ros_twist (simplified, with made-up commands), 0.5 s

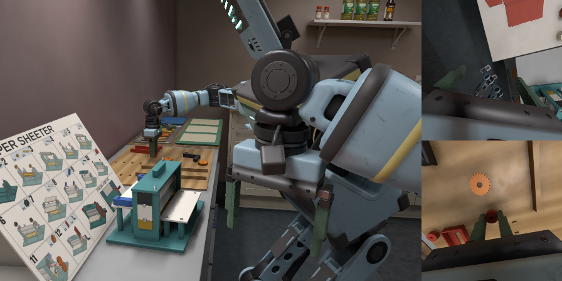R 439 -538 41, 0 0 -100, 39 92 0, 25. L 329 418 240, 0 0 -100, 70 -71 -1, 110. Base. Camera 506 747 471, -24 -93 -27, -97 24 3

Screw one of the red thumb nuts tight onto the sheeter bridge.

right_twist: {linear: {x: 0.001, y: 0.164, z: 0.099}, angular: {x: 0.01, y: 0.01, z: 0.32}}
right_gripper: {position: 0.020}
left_twist: {linear: {x: 0.000, y: 0.000, z: 0.000}, angular: {x: 0.00, y: 0.00, z: 0.00}}
left_gripper: {position: 0.110}
cmd_vel: {linear: {x: 0.000, y: 0.000}, angular: {z: 0.000}}
